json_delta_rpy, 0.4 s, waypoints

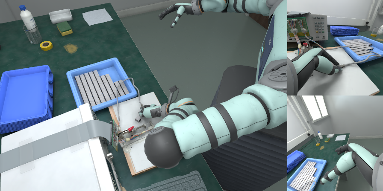R 469 -107 272, 52 66 -54, 72 -68 -14, 81, tips 13 -10 103, 18 89 104, 3 90 105. L 449 175 31, 56 -49 -67, -67 -75 0, 0, tips 14 -29 105, 14 -47 107, 5 -37 61. Camera 258 638 747, 24 -57 -78, -92 -39 1

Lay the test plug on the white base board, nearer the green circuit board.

{"right": {"position": {"x": 0.2, "y": 0.7, "z": 0.0}}, "left": {"position": {"x": 3.7, "y": 1.6, "z": 20.0}, "rotation": {"roll": 0.0, "pitch": 0.1, "yaw": 0.0}, "thumb": {"thumb_x": -0.5, "thumb_y": -5.8, "thumb_z": -2.4}, "index": {"index_x": 1.0, "index_y": 4.6, "index_z": -2.8}, "middle": {"middle_x": 0.0, "middle_y": 0.0, "middle_z": -4.2}}}
